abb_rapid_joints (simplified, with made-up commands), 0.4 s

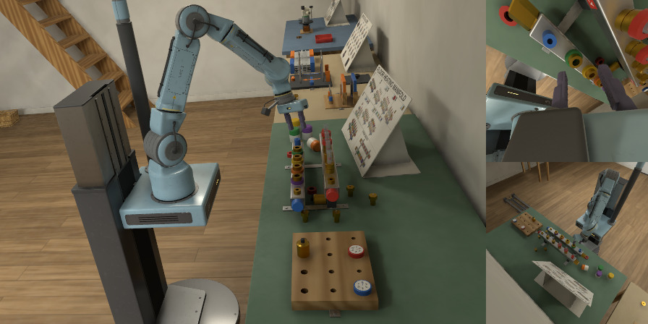R joints -43 19 -22 118 -21 44 -38, 476 146 981, 20 -17 -97, 81 -52 26, 43. Torso joints 488. Base. Camera 538 -1337 1591, -15 89 -44, 99 11 -11
MoveAbsJ [-43.3,19.5,-22.1,117.5,-21.5,44.0,-38.2], v10, fine, tool0;
g_MoveTo 43.1;
Set_torso [488.0];
Set_base [0.0,0.0,0.0];

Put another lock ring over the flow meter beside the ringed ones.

MoveAbsJ [-52.0,25.7,-15.0,118.0,-34.7,48.4,-58.1], v300, fine, tool0;
